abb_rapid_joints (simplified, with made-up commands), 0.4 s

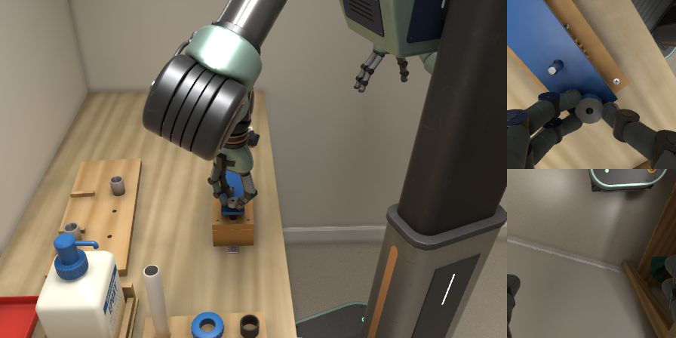R joints -1 -7 115 -7 -114 -93, 395 -212 188, 0 0 -100, 0 100 0, 126, tips 0 -75 146, 12 74 147, -12 74 147. L joints -58 44 133 22 -69 61, 142 328 120, 1 1 -100, -86 -50 -1, 16, tips 0 17 146, 12 -17 147, -12 -15 146. Torso joints 872. Base. Camera -568 579 751, 74 -31 -59, -38 -93 1
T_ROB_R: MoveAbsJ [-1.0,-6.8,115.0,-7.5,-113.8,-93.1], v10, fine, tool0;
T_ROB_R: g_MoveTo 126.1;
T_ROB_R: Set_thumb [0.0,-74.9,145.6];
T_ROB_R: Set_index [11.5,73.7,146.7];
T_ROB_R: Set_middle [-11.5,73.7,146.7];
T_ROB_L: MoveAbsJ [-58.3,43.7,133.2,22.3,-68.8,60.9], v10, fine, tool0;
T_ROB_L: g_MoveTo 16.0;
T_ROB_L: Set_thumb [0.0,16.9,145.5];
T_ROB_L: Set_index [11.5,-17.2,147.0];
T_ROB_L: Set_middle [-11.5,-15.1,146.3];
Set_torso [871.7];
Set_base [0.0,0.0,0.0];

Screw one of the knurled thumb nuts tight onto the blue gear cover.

T_ROB_R: MoveAbsJ [-1.0,-6.9,114.9,-7.5,-113.8,-93.2], v10, fine, tool0;
T_ROB_R: Set_index [11.5,73.6,146.8];
T_ROB_R: Set_middle [-11.5,73.6,146.8];
T_ROB_L: MoveAbsJ [-57.7,42.5,132.5,22.1,-69.0,59.7], v20, fine, tool0;
T_ROB_L: g_MoveTo 1.0;
T_ROB_L: Set_thumb [0.0,4.3,140.7];
T_ROB_L: Set_index [11.5,-5.1,143.0];
T_ROB_L: Set_middle [-11.5,-7.2,143.4];
Set_base [-0.1,0.0,0.0];
